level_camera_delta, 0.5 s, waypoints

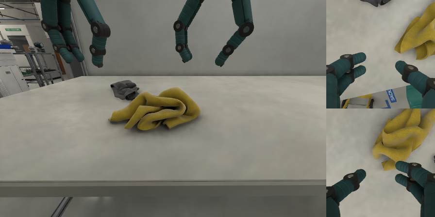R 79 1 251, -7 99 12, -92 -11 38, 46, tips 0 -32 145, 12 31 147, -12 31 147. L -152 3 246, -7 99 11, 92 11 -39, 46, tips 0 32 145, 12 -31 147, -12 -31 146. Base. Head 0 25. Camera 939, 0 42 91, 100 0 0

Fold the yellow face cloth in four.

R508497497499458496501t500500500i500499500m500500500 L506497499499458496501t500500500i500499500m500500500 B500500500
